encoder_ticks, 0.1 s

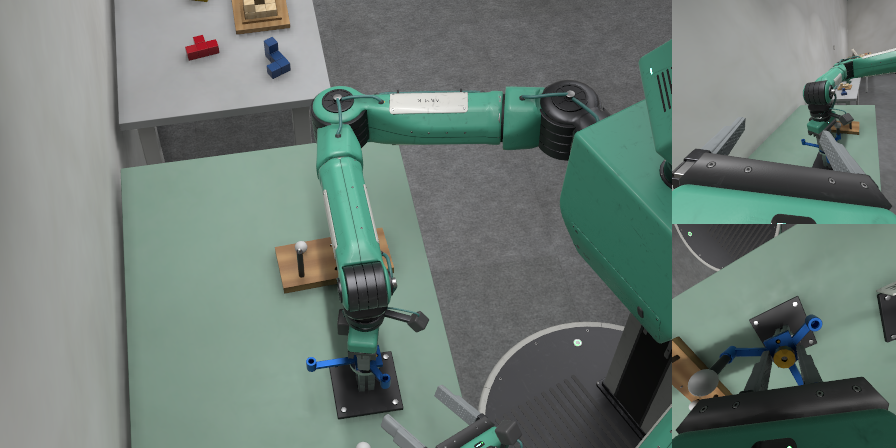R joints 85 38 -85 107 -94 93 -75, 553 -140 901, 0 0 -100, 59 81 0, 37. L joints 42 8 0 108 84 -85 126, 604 94 1138, 24 -97 -7, -88 -18 -43, 110. Torso joints 563. Camera 1011 638 2488, -28 -53 -80, -87 50 -3
3014,2475,1078,3265,983,3103,1199,37,2528,2141,2053,3281,3003,1084,3482,110,563

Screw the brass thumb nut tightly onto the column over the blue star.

3016,2477,1076,3266,984,3102,888,37,2528,2141,2052,3281,3003,1084,3482,110,563
